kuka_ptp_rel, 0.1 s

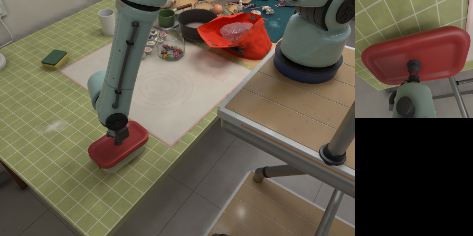R joints -61 59 -1 100 2 20 66, 586 376 808, 0 0 -100, -14 -99 0, 40. Camera 137 684 1455, 42 -55 -72, -80 -61 -1

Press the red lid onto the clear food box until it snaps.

PTP_REL {A1 -0.05, A2 -0.89, A3 -0.06, A4 0.39, A5 0.07, A6 0.50, A7 -0.05}
